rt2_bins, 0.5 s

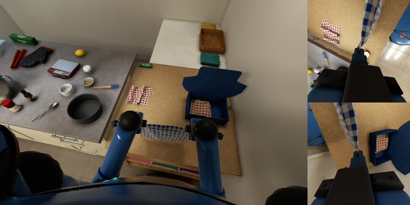R 392 -149 287, 39 0 -92, 92 0 39, 2. L 393 119 288, 38 0 -92, -92 0 -38, 2. Base. Head 7 56. Camera 101 8 938, 55 7 -83, 12 -99 0

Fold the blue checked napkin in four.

0 131 130 99 127 134 128 241 131 131 99 126 134 128 255 128 128 128 128 128
